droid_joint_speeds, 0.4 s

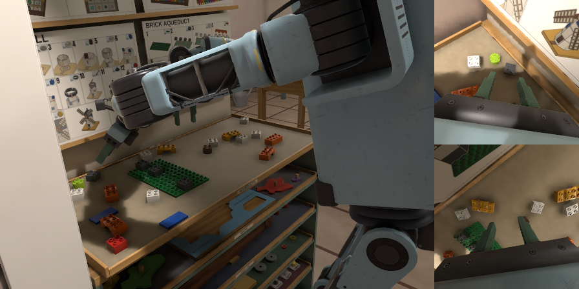R joints 82 14 -72 58 -111 90 -109, 579 -118 922, -2 3 -100, -49 -87 -2, 47. L joints 83 18 -92 67 35 -72 89, 657 171 897, 58 28 -77, 44 -90 0, 47. Torso joints 500. Base. Camera -129 801 1305, 50 -78 -38, -85 -52 -5

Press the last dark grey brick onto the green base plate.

[-0.35, 0.75, 0.22, 0.82, 0.21, -0.07, 0.61, 0.57, -0.07, -0.22, 0.02, -0.51, 0.01, 0.26, -0.16, 0.58, 0.000, 0.000, 0.000, 0.000]
